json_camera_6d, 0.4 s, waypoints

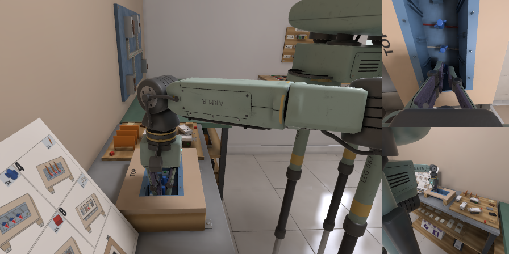R -66 162 569, -2 93 37, 100 4 -3, 10. Base. Camera 405, 2 -93 -37
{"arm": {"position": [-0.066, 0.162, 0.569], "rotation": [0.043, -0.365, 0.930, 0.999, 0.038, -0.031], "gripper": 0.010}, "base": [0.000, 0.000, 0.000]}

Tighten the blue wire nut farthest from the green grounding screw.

{"arm": {"position": [-0.067, 0.162, 0.569], "rotation": [0.860, -0.168, 0.482, 0.509, 0.327, -0.796], "gripper": 0.007}, "base": [0.000, 0.000, 0.000]}
